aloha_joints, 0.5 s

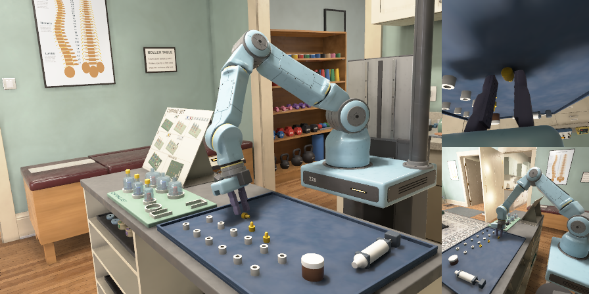R joints 25 51 33 105 -23 39 -101, 555 38 35, -6 31 -95, -98 -18 1, 23. Torso joints 519. Base. Camera 1108 762 373, -55 -81 -18, -82 57 -6
[0.437, 0.894, 0.573, 1.839, -0.405, 0.684, -1.763, 0.32, 0.519, 0.000, 0.000, 0.000]

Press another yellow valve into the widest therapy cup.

[0.509, 0.967, 0.644, 1.814, -0.370, 0.693, -1.835, 0.00, 0.519, 0.000, 0.000, 0.000]
